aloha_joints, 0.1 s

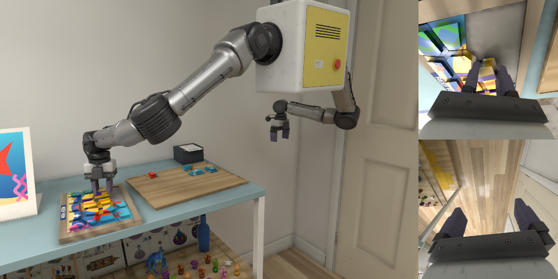R joints -8 38 -7 118 37 -101 22, 338 -356 940, 0 0 -100, 0 -100 0, 94. L joints -4 59 -7 80 60 -75 -39, 363 608 908, 0 0 -100, -55 -83 0, 34. Torso joints 520. Base. Camera -565 893 1287, 75 -62 -23, -64 -77 -2
[-0.078, 1.029, -0.115, 1.402, 1.051, -1.305, -0.672, 0.36, -0.135, 0.658, -0.122, 2.055, 0.638, -1.755, 0.386, 1.00, 0.520, 0.000, 0.000, 0.000]

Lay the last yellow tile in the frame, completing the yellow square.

[-0.071, 1.020, -0.122, 1.388, 1.045, -1.298, -0.679, 0.32, -0.134, 0.658, -0.122, 2.055, 0.638, -1.755, 0.386, 1.00, 0.520, 0.000, 0.000, 0.000]
